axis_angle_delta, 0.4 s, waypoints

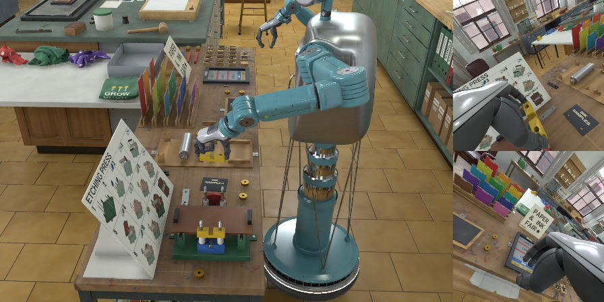R 345 -420 210, 0 0 -100, 100 0 0, 27, tips 14 26 124, 21 68 125, 4 68 125. L 296 559 203, 3 -26 -97, -99 -13 0, 47, tips 15 -4 125, 15 -88 125, 6 -44 63. Base. Camera -79 1668 949, 24 -81 -53, -96 -29 0

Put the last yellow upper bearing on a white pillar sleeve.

right position: 0.0 0.0 0.0; gripper: 2.7; thumb: 0.0 0.0 0.0; index: 0.0 0.0 0.0; middle: 0.0 0.0 0.0
left position: -1.9 5.4 -4.0; rotation: 0.06 0.02 1.00 7.2; gripper: 3.3; thumb: 0.1 -3.1 -0.3; index: 0.3 2.9 -0.3; middle: 0.0 -0.1 0.0
base: 0.0 0.0 0.0
